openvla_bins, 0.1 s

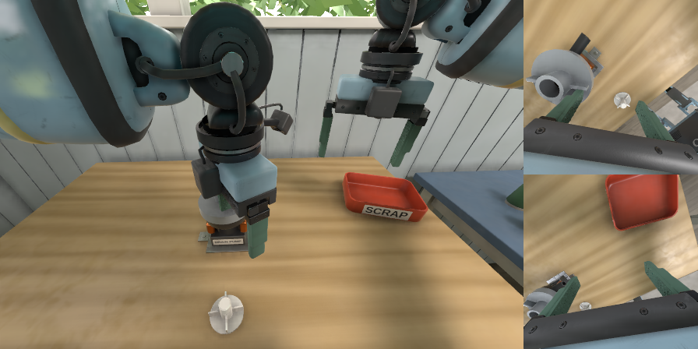R 170 -37 340, 0 82 57, 96 15 -22, 110. L -33 71 286, -1 82 57, 53 49 -69, 89. Base. Camera 349, 0 -83 -56

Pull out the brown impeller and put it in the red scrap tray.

128 128 128 128 128 128 255 132 120 139 127 131 131 206 128 128 128
